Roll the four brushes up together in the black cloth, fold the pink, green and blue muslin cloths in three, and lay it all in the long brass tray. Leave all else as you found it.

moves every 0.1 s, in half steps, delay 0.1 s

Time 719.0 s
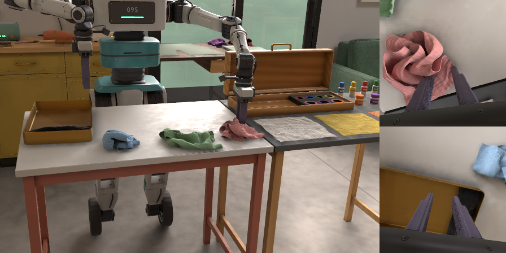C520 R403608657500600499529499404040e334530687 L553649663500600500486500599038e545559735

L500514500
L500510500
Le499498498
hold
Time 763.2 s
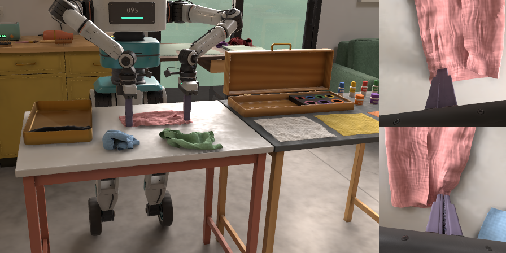C520 R441650667501600499529499404002e380539676 L499648683500600500471500596010e545550734

L498492499501500502540
L499496496500500500521
hold
hold
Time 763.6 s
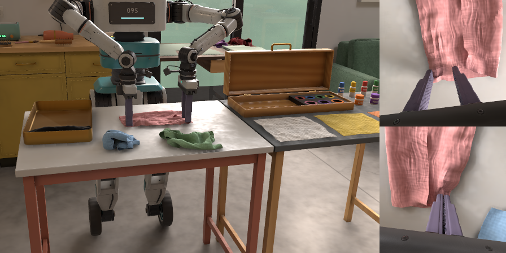C520 R441650667501600499529499404002e380539676 L499647682500600500471500596042e545549733

L500500500
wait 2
L501508498
L501516496500500500497
L501516498
L499512498
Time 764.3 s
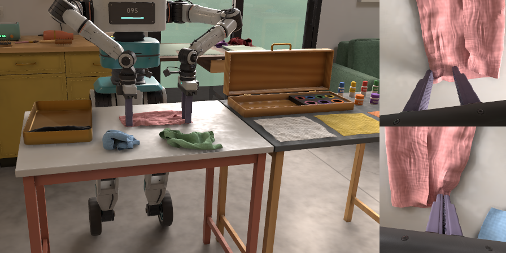C520 R441650667501600499529499404002e380539676 L499649682500600500471500596042e544551733

L499508498
L499506498500500500497
hold
hold
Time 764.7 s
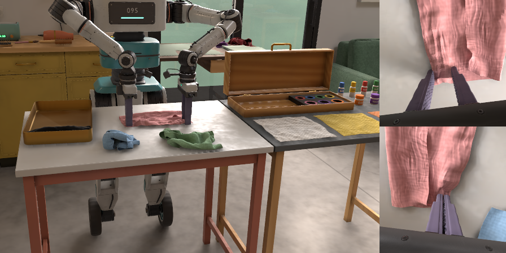C520 R441650667501600499529499404002e380539676 L499650682501600500471500596036e544551732

hold
L500506500501500502497
L501506502
hold
hold
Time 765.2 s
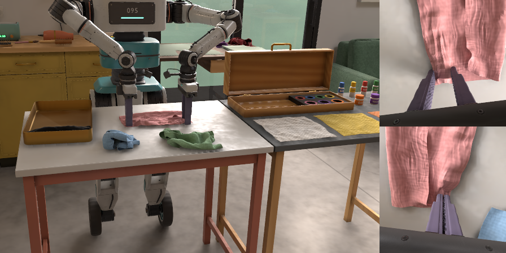C520 R441650667501600499529499404002e380539676 L499650681500600500471500596033e544551733

L501506502500500500495
hold
hold
L501506502502500499495
